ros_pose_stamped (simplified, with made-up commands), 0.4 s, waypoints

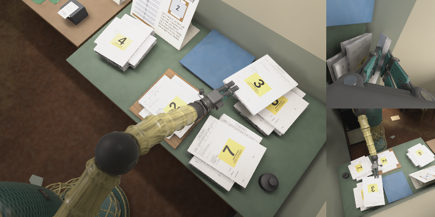R 1087 -278 169, 96 -23 -14, 13 -3 99, 11. Base. Camera 568 -406 1160, 22 28 -93, 67 -74 -7
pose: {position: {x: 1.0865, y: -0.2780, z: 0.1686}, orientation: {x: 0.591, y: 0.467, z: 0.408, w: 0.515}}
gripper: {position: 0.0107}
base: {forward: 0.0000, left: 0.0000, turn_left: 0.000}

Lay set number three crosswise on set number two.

pose: {position: {x: 0.9589, y: -0.1888, z: 0.1707}, orientation: {x: 0.563, y: 0.490, z: 0.434, w: 0.505}}
gripper: {position: 0.0000}
base: {forward: 0.0001, left: 0.0000, turn_left: 0.000}
